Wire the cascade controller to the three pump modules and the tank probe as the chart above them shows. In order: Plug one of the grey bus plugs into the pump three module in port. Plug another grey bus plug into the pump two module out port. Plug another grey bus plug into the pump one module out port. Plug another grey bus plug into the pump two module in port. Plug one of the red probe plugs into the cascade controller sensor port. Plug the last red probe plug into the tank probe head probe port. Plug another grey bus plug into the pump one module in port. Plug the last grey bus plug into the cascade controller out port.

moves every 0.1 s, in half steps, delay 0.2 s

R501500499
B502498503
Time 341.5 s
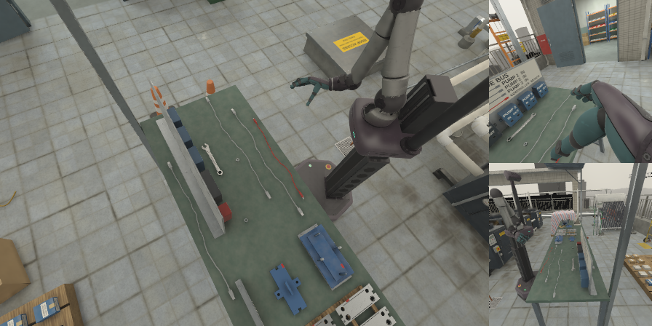C564 R577726453431558457438483577096t515488623i521606624m504606625r487607622l472604602e639616460

B509493512
B519486524
B529479536
R494502506 B537472546
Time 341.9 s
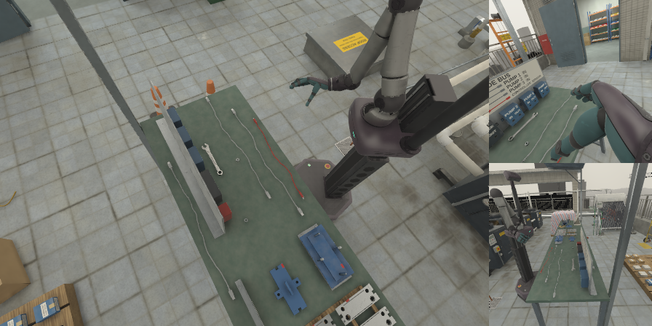C564 R573725452432557454436483575096t515488623i521606624m504606625r487607622l472604602e634617462

B543468555
B548465562
B553463567
B555461569
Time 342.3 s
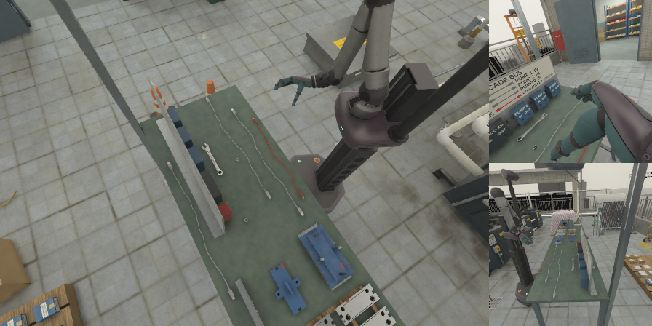C564 R552725450440557444425483564096t515488623i521606624m504606625r487607622l472604602e611616469

B555461569
R499500499 B553462567
B550465563
B544468557
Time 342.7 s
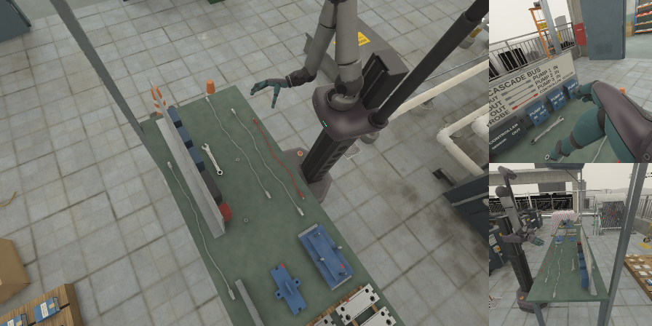C564 R524726441453558433413483547096t515488623i521606624m504606625r487607622l472604602e579616472

B538473548
B530478538
B521484527
B511491516
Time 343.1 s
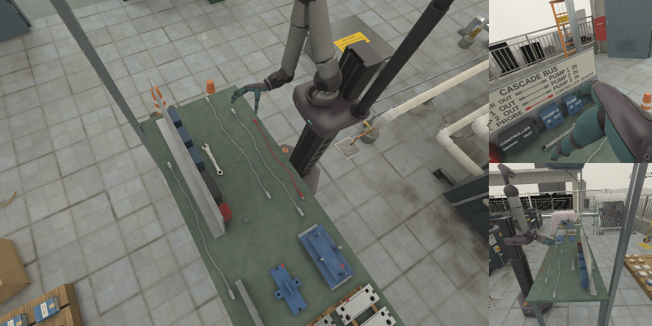C564 R505726430464558427407483533096t515488623i521606624m504606625r487607622l472604602e556616469

hold
hold
hold
hold
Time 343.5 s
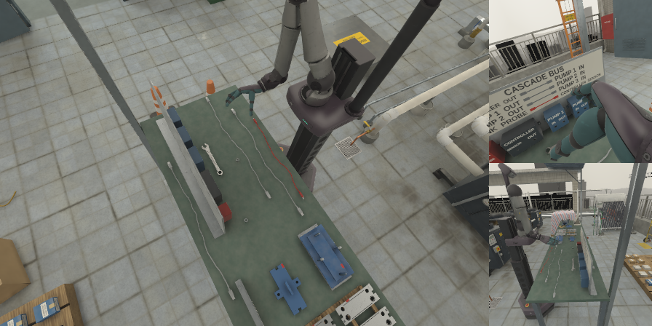C564 R504725429465558426406483531096t515488623i521606624m504606625r487607622l472604602e552616469

hold
hold
hold
hold
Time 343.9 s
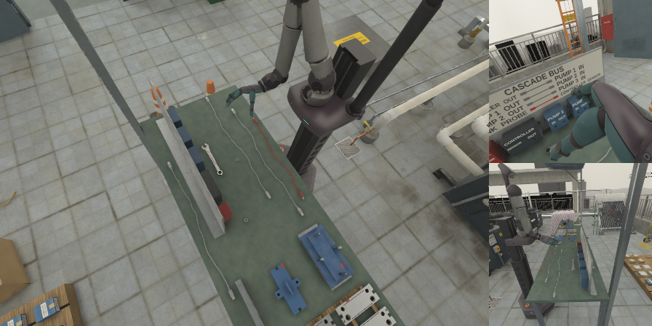C564 R504726429465558426406483531096t515488623i521606624m504606625r487607622l472604602e552616469

Rm500499500
Ri498500500m500488501r500494501l500499500
Ri496500500m500457488r500467498l502482507
Ri495500500m502442464r502439474l505451500
Rm502457455r502446453l507438474
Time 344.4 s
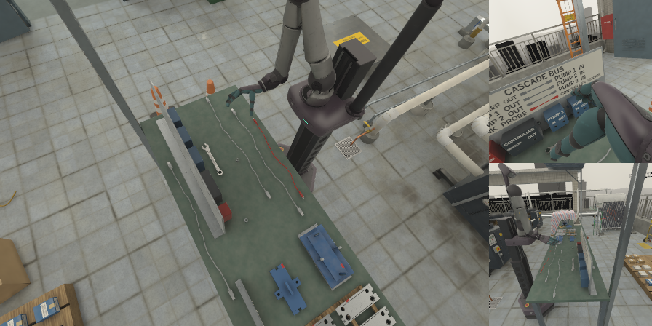C564 R504726429465558426406483531087t515488623i518605624m504575620r487583622l473593607e552616469

Ri498500500m502481466r504471452l505458454
Rr502493474
Rm500498493r500499492l501500481
Rm500500496r500500495l501500493
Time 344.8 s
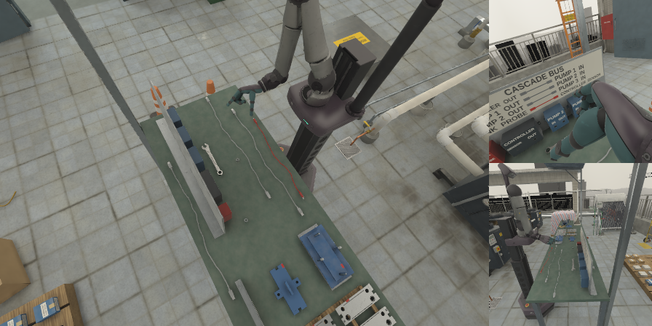C564 R504726429465558426406483531071t515488623i516605624m506544579r490540572l478539567e552616469

R497500503t500510501i500490501
R489502511t500512501i500489501
R484504516t500513500i500487500
Rt500510496i500487489
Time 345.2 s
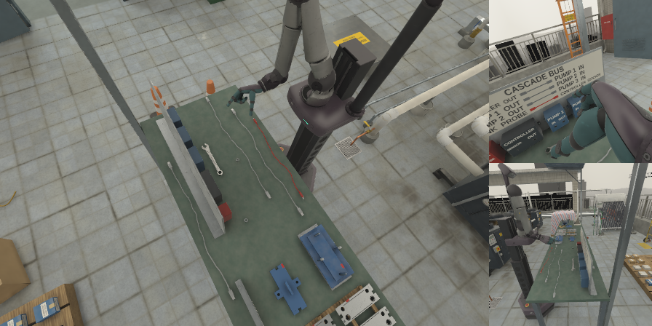C564 R503726429465558426406483531059t515496624i515596625m506544575r490540567l479539560e552617469

Rt500511490i500486484
Rt501512484i501489485
Rt501510486i501490492
Rt501512492i501490498
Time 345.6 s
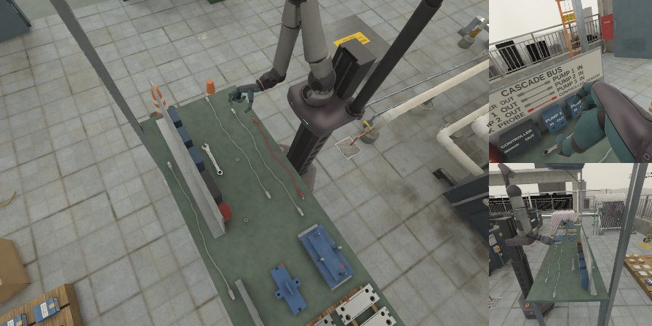C564 R501726431465558426406483531034t516511615i516579610m506544575r490540567l479539560e551617469

Rt501510497i501494499
Rt500504499i500498499m500500499r500500499
Rt501510497i502490496m500500497r500500498l500501498
Rt499500500i500499500m500500499r500500499l500501500
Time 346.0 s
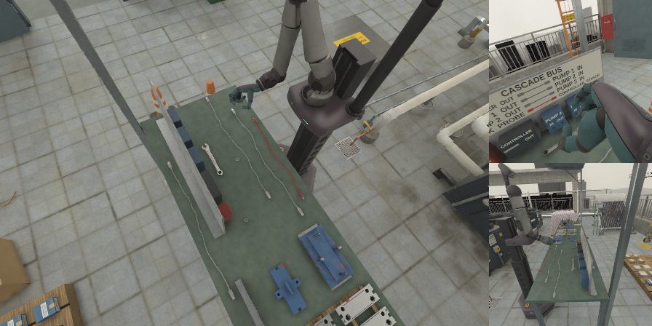C564 R501726431465558426406483531018t517523607i517570607m506544575r490540567l479539560e551617470

R503498500t500501500m500500501l500500501
Rt500498501i499504502
hold
hold
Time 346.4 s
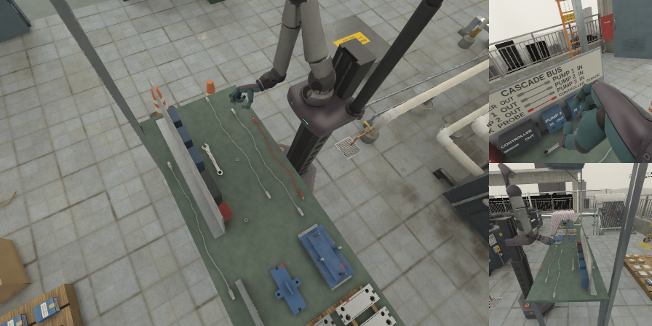C564 R502726431465558426406483531015t517526606i517569608m506543574r490540566l479539560e552617469

hold
R499500501
R492502508501504501500
R480506517503508503500
R467508530504514501500
R453512541506520503500
R439514555508524503500
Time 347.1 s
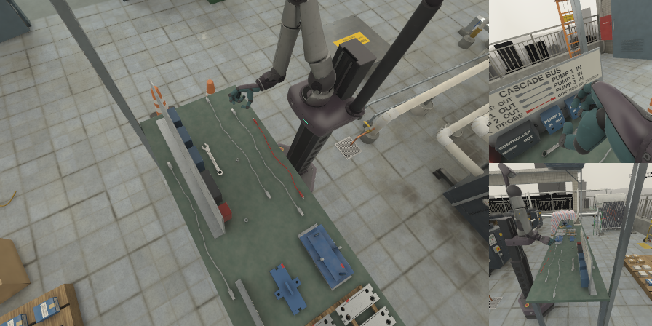C564 R500727432463558427407482533015t517526606i517569608m506543574r490540566l479539560e550618470

R428518566510530504500
R418522579513536504500
R411526592514542503500
R408530603516546504500
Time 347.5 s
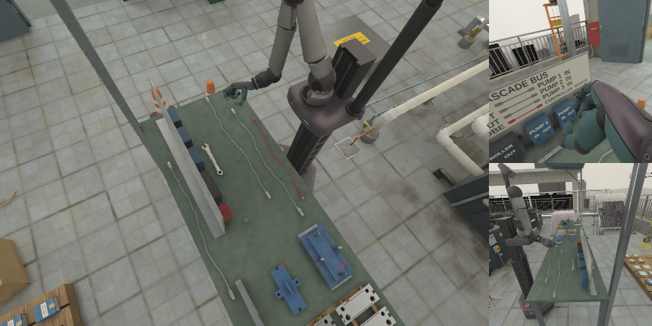C564 R490729441453560435413479544015t517526606i517569608m506543574r490540566l479539560e546620470

R407532613516552501500e455536506
R409536622516556501500
R414540626514560500500
R419544629516562499500
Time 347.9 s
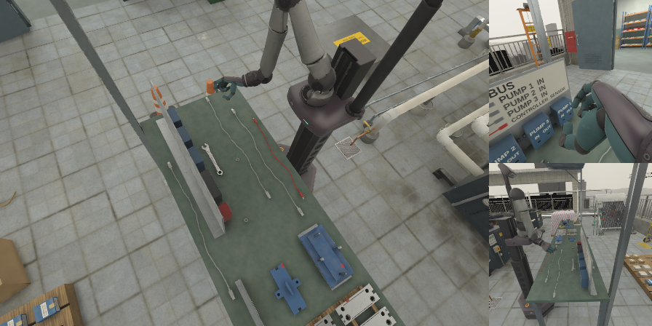C564 R475734458438564454426474562015t517526606i517569608m506544574r490540566l479539560e540625471

R428548629514564497500e442552496
R438552627511566494500e442556493
R451556623510568493500e443558492
R462562615506570492500
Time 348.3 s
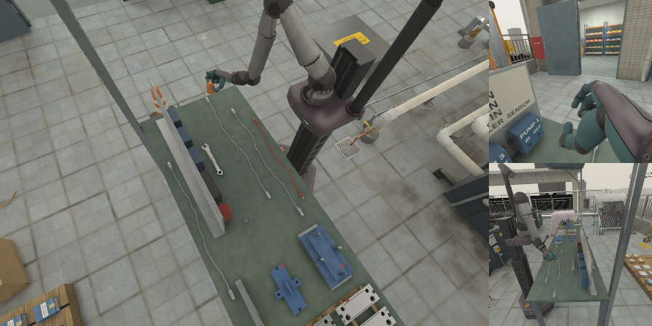C564 R460742482428567484453469582015t517526606i517569608m506544574r490540566l479539560e531633471

R476566603503570492500
R486570591499568490500
R496574575494566489500e448566479
R501578561492564489500e451566476
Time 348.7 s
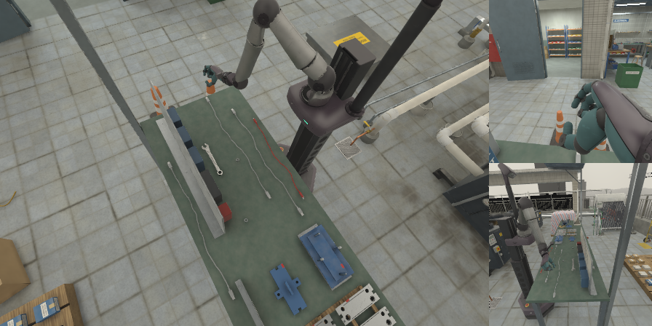C564 R455751498429570508480468593015t517526606i517569608m506544574r490540566l479539560e522643470

R508582545489560489500e453568473
R513582530486558489500e458568472
R516584516484554490500e462566473
R516582501480550492500e465564473
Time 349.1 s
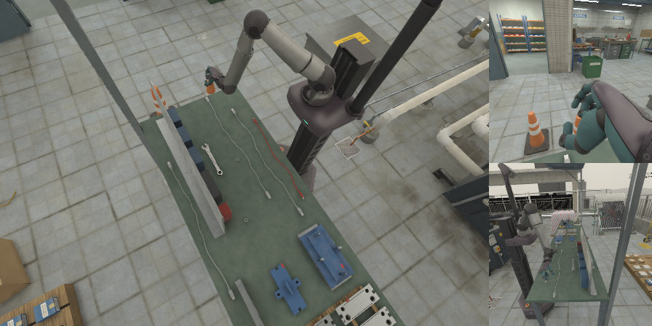C564 R456765509441575529513474596015t517526606i517569608m506544574r490540566l479539560e515653466

R516582490479546493500e469562475
R514578483479542493500e473558476
R513574476479538496500e477554477
R511568472479534496500e480550477
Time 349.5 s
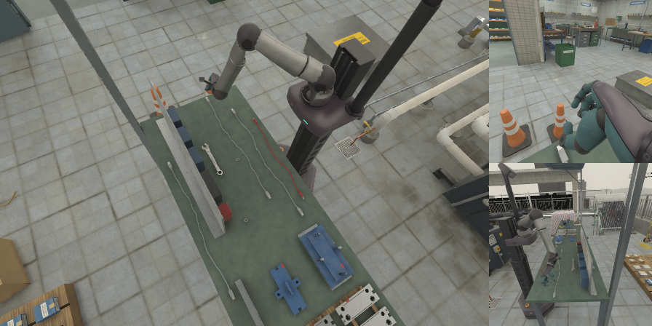C564 R458776509451580534534481592015t517526606i517569608m506544574r490540566l479539560e510662462

R511560469480530497500e484542479
R508554469482524499500e487538482
R506544472484520499500e490532484
R506538475487516499500e492528489
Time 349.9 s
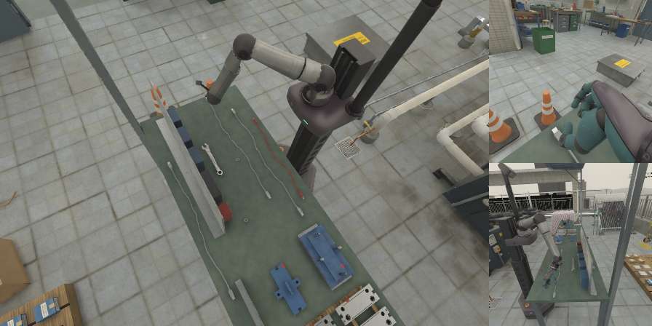C564 R460788505460585533552491585015t517526606i517569608m506544574r490540566l479539560e507670459

R503528480490512499500e494522494
R503520486493508499500e496516493
hold
hold
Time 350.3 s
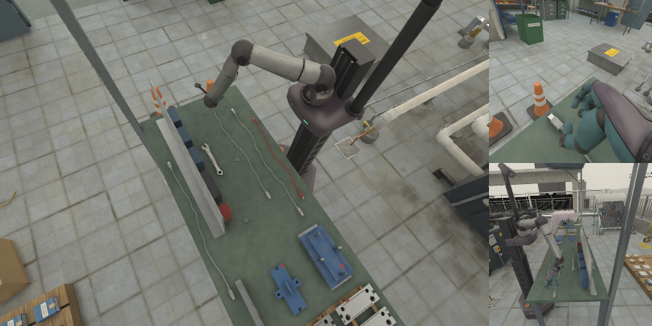C564 R460794501462587531557496582015t517526606i517569608m506544574r490540566l479539560e506673457

hold
hold
R496512504t500502500i500498500
R489526511499500501500i500498499m500500499l500500499
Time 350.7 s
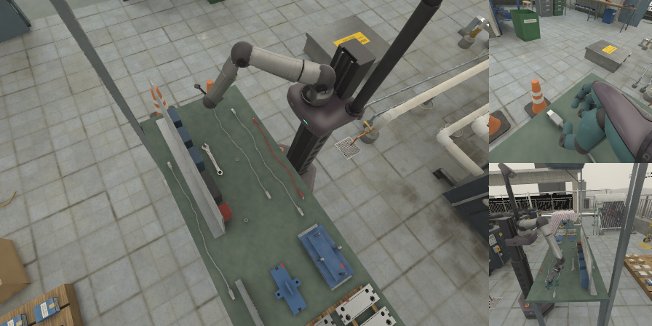C564 R460795501463588530558497581015t517526606i517569608m506544574r490540566l479539560e506674457

R480542517t500508497i501493497m500500497r500501498l500500498
R479548518499502501500t500503499i500497499m500500499r500501500l500500499
R483546514t501507498i501493498m500500498r500501498l500500498
R490540510t500498501i500499501m500500502r500500501l500500501
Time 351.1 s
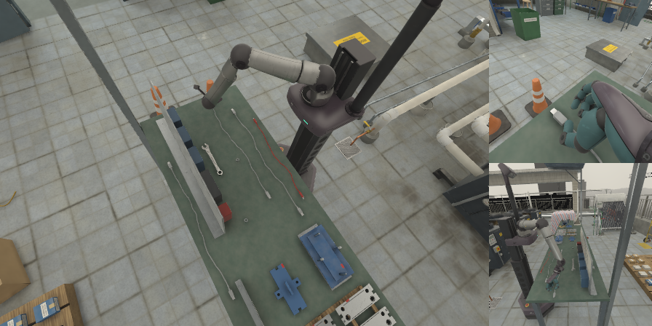C564 R457801503463588530559497581007t517531605i518564606m506543572r490540565l478539558e505680458

R494532506t500496502i499503502
R497528503
R501522501t500495503r500500501
R501520501
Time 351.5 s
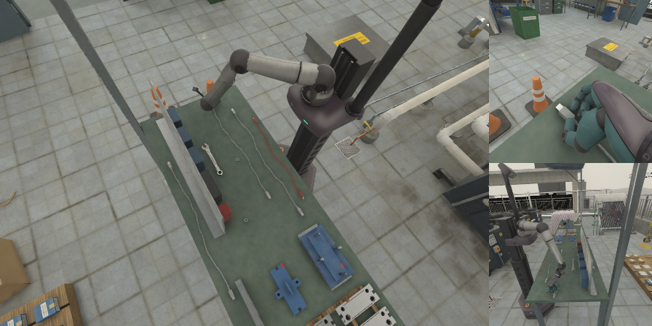C564 R456805504463588530559497581007t518532603i517565608m506543574r490540566l478539559e504686459

hold
hold
hold
R503502500t499498502
Rt499503501i500495500
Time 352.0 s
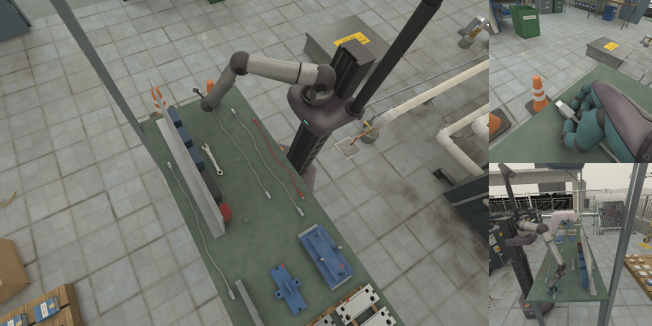C564 R456807504463588530559498581011t518529605i517566608m506543574r490540566l478539559e504688459

R503500500i501495500
Rt500504501i501495500
Ri501495500
Rt500498500i500499499
Rt500505497i501493496m500500499r500500498l501500499
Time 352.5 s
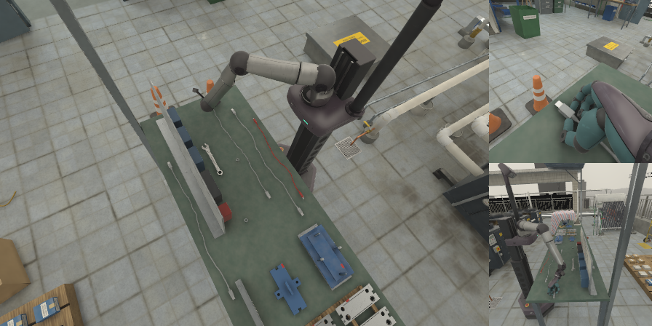C564 R456807504463588530559498581006t518531606i518561608m506543574r490540566l478539559e504687459

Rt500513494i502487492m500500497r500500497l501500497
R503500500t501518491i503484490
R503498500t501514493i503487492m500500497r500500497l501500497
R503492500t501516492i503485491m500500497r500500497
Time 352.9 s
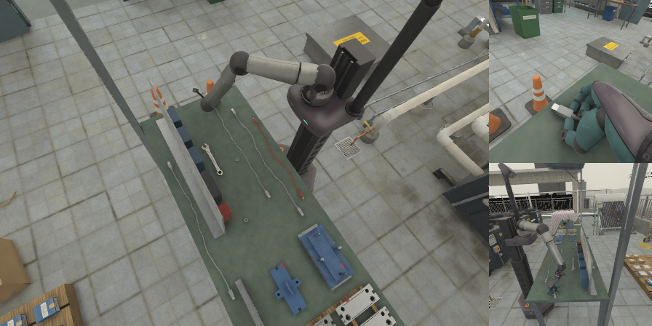C564 R456807504463588530559498581004t518533605i518559607m506543572r490540563l479539557e504688460

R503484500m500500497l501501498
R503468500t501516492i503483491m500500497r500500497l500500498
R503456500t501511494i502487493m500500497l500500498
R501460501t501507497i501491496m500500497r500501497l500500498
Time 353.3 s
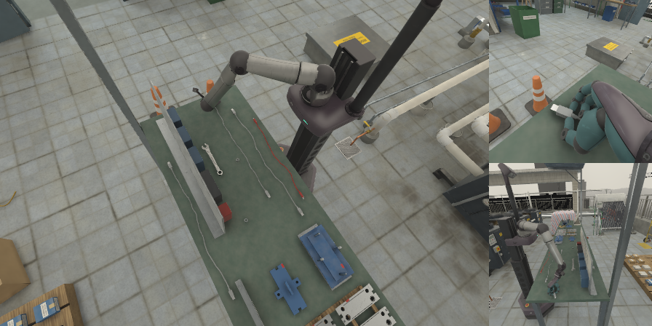C564 R456805504463588530559497581003t518533606i519559608m506543568r490540560l479540554e504686460

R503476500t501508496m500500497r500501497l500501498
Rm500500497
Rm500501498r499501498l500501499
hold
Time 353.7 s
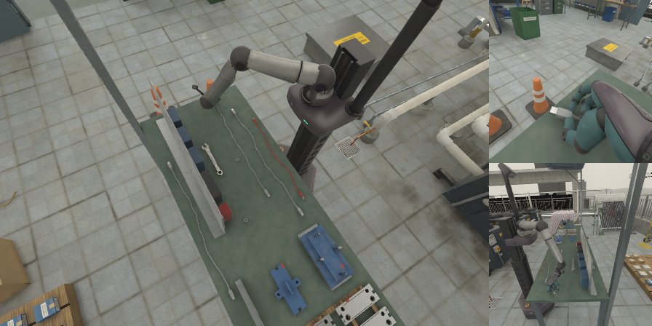C564 R456801504463588530559497581003t518533606i519559608m506543564r491541557l479540552e505682460

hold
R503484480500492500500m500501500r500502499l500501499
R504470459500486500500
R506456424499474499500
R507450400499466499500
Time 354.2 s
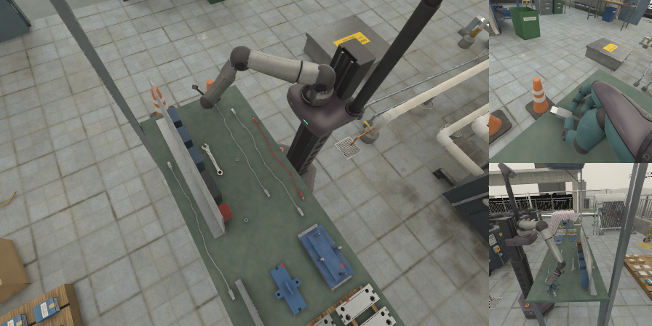C564 R456800503463588529558497582004t518533606i519559608m506545563r490543556l478541551e505679458

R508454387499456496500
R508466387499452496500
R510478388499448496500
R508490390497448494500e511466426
